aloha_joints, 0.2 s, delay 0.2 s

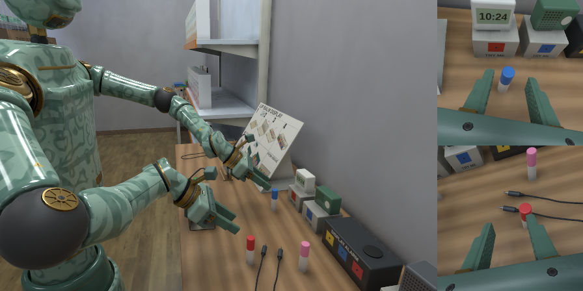R joints 61 56 -87 122 29 -82 -68, 510 -241 110, 78 -5 -63, -6 -100 -1, 42. L joints 82 2 -106 62 39 -53 -83, 668 -48 104, 77 -21 -60, -26 -97 0, 42. Torso joints 330. Base. Camera 383 -779 506, 17 93 -33, 98 -18 -1
[1.424, 0.027, -1.843, 1.082, 0.677, -0.917, -1.441, 0.38, 1.060, 0.976, -1.510, 2.138, 0.511, -1.436, -1.186, 0.38, 0.330, 0.000, 0.000, 0.000]

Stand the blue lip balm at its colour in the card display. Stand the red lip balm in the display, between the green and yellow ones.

[1.424, 0.027, -1.843, 1.082, 0.677, -0.918, -1.442, 0.38, 1.080, 1.040, -1.508, 2.096, 0.497, -1.306, -1.255, 0.38, 0.330, 0.000, 0.000, 0.000]
